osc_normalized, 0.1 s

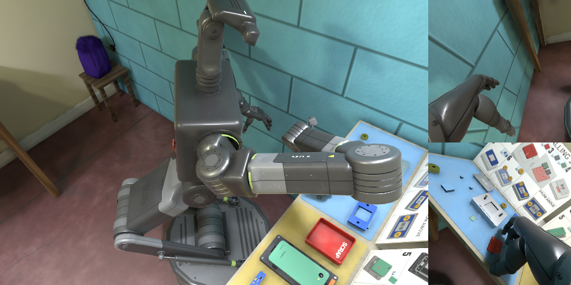R 380 -133 816, 2 -1 -100, 87 -49 2, 30, tips 16 15 108, 16 78 108, 6 43 74, -10 40 66, -21 39 60. L 238 325 610, 0 0 -100, -100 0 0, 96, tips 15 12 123, 21 -106 124, 4 -106 125, -13 -107 122, -28 -104 102. Base. Camera 51 -672 1688, -1 66 -75, 99 -8 -9

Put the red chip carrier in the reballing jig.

[0.000, 0.000, 0.000, 0.000, 0.000, 0.000, 0.40, 0.002, 0.003, -0.012, 0.000, 0.000, 0.000, 0.000, 0.006, -0.001, 0.000, 0.000, 0.000, 0.000, 0.000, 0.000, 0.000, -0.002, 0.001, 0.000, 0.000, 0.000, -1.00, 0.000, 0.000, 0.000, 0.000, 0.000, 0.000, 0.000, 0.000, 0.000, 0.000, 0.000, 0.000, 0.000, 0.000, 0.000, 0.000, 0.000, 0.000]
